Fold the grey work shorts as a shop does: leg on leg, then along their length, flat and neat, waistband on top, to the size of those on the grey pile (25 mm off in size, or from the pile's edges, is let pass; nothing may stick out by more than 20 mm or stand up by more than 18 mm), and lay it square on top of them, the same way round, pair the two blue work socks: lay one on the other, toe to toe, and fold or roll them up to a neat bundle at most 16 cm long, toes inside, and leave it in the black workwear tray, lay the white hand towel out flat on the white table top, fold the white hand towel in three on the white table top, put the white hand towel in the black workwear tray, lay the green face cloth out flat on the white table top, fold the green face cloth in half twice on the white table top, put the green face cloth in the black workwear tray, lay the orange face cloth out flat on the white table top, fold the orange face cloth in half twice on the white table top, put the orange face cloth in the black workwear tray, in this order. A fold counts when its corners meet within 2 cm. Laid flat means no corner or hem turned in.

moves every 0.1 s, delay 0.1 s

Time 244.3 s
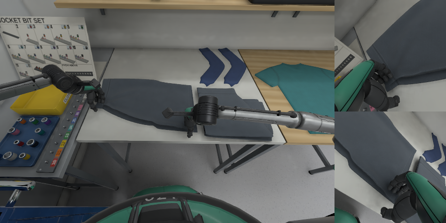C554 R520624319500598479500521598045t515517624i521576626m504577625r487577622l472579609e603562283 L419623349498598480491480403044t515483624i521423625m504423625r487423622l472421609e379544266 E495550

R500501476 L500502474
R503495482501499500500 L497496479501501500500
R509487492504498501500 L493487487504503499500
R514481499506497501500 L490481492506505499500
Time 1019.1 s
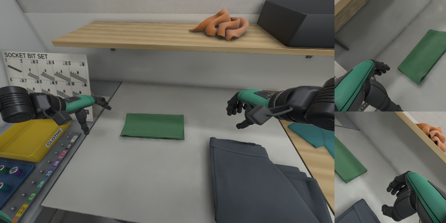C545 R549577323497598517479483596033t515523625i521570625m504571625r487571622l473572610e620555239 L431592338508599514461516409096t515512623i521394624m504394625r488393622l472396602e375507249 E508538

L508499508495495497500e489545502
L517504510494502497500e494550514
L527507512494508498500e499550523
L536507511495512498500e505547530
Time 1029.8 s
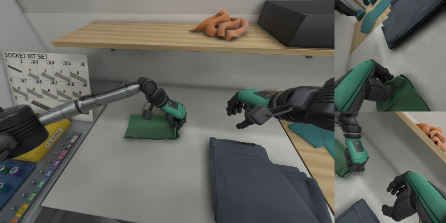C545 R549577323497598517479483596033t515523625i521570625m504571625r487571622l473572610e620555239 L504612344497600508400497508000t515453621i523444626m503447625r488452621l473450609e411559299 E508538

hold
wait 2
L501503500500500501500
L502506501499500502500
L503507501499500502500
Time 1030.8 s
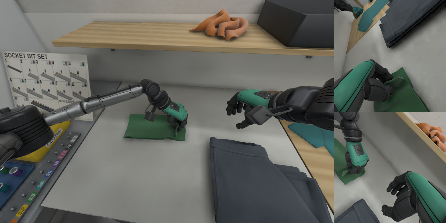C545 R549577323497598517479483596033t515523625i521570625m504571625r487571622l473572610e620555239 L505615345494600507401494508000t515453621i523444626m503447625r488452621l473450609e414560300 E508538

L502506501
L501504501500500501500
hold
hold
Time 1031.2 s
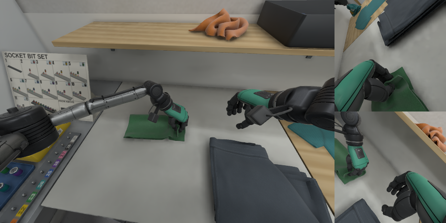C545 R549577323497598517479483596033t515523625i521570625m504571625r487571622l473572610e620555239 L505618345492599506401491508000t515453621i523444626m503447625r488452621l473450609e416561301 E508538

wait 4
L500501500
hold
L500501499
L500501500
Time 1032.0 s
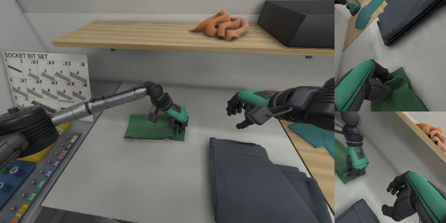C545 R549577323497598517479483596033t515523625i521570625m504571625r487571622l473572610e620555239 L505618345492599506401491508000t515453621i523444626m503447625r488452621l473450609e416561301 E508538

L500502500
hold
hold
L499501500
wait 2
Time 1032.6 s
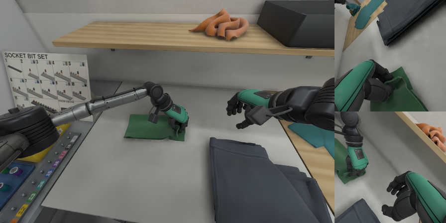C545 R549577323497598517479483596033t515523625i521570625m504571625r487571622l473572610e620555240 L505619345492599506401491508000t515453621i523444626m503447625r488452621l473450609e416561301 E508538

L500501500
L502501500
L505501499
L506501499
L506501500
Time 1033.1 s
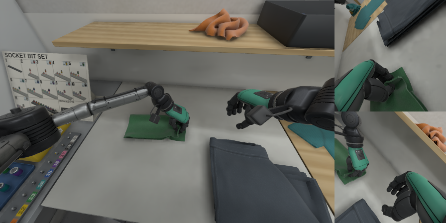C545 R549577323497598517479483596033t515523625i521570625m504571625r487571622l473572610e620555240 L507619345492599506401491508000t515453621i523444626m503447625r488452621l473450609e417562301 E508538

L506501500
L506501499
L506502499
L506501500
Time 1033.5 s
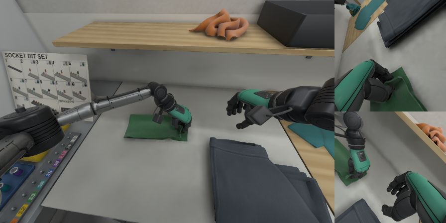C545 R549577323497598517479483596033t515523625i521570625m504571625r487571622l473572610e620555240 L509619344492599506401491508000t515453621i523444626m503447625r488452621l473450609e419562302 E508538

L504501500
hold
hold
L502501499
L503501499t503480490i497518493m501507497r499498501l500498500
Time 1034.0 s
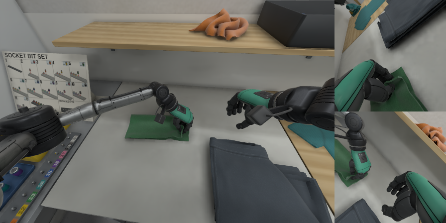C545 R549577323497598517479483596033t515523625i521570625m504571625r487571622l473572610e620555240 L510619345492599506401491508000t515453621i523444626m503447625r488452621l473450609e420562302 E508538

L504501499t501498499i498505497m501499499r499492501l500494500
L503501500t500508502i499500499m501497500r500492500l500493500
L503499500t501516503i500493499m501490500r500488500l500487500
L503496500t501513503i499498499m500496500r500496500l500494500
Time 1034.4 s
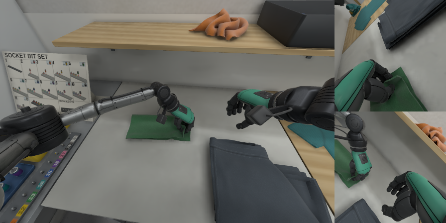C545 R549577323497598517479483596033t515523625i521570625m504571625r487571622l473572610e620555240 L512619344492599506401491508000t514457622i521443626m504444625r487445622l473444609e421562302 E508538

L503495500t501516502i499492500m500492500r500493500l500493500
L504495500t500509501i500496500m500497500r500497500
L504495500t500508500i500492500m500493500r500491500l500491500
L503496500t500500499i500498500m500498500r500496500l500496500
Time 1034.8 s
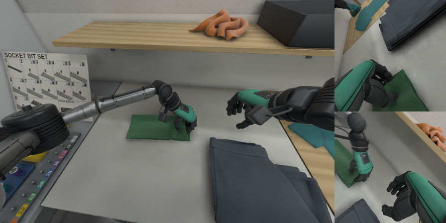C545 R549577323497598517479483596033t515523625i521570625m504571625r487571622l473572610e620555239 L513617344492599506401491508022t515473625i521436625m504436625r487437622l472436609e422562303 E508538

L503497499t500504499i500494500m500493500r500492500l500492500
L504498499t500501500i500498500m500497500r500497500l500497500
L504497500t500507500i500493500m500492500r500493500l500492500
L503496500t500503500i500497500m500497500r500497500l500497500
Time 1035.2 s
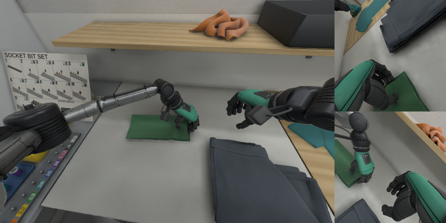C545 R549577323497598517479483596033t515523625i521570625m504571625r487571622l473572610e620555239 L515616344492599506401491508031t515476624i521431625m504430625r487430622l472428609e423561303 E508538

L503496500t500507500i500492500m500493500r500493500l500493500
L503496499t500502500i500497500m500498500r500498500l500498500
L503495499t500506500i500494500m500494500r500494500l500494500
L502495500
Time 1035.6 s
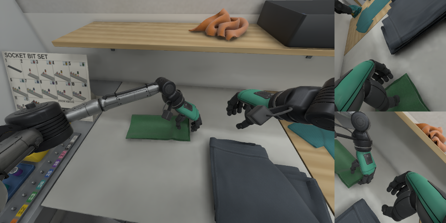C545 R549577323497598517479483596033t515523625i521570625m504571625r487571622l473572610e620555239 L516614344492599506401491508042t515482624i521424625m504424625r487424622l472422609e424561304 E508538

L501496500
L501497500
L500498500
hold
